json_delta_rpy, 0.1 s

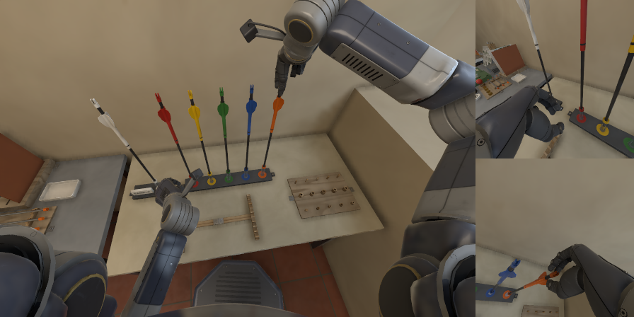R 573 -102 500, 4 -3 -100, 99 -11 4, 15, tips 14 31 125, 24 61 126, 6 63 125, -10 42 58, -22 41 53. L 386 213 217, 45 -10 -89, -42 -90 -11, 22, tips 16 -28 125, 24 -66 125, 7 -65 126, -10 -40 66, -21 -39 60. Base. Camera 106 2 790, 59 2 -81, 4 -100 0

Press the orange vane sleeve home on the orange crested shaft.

{"right": {"position": {"x": 0.0, "y": 0.1, "z": -3.7}, "rotation": {"roll": 0.2, "pitch": 0.5, "yaw": 1.8}, "grip": 0.32, "ring": {"ring_x": 0.0, "ring_y": -1.1, "ring_z": 1.6}, "little": {"little_x": 0.0, "little_y": -0.8, "little_z": 1.4}}, "left": {"grip": 0.24}}
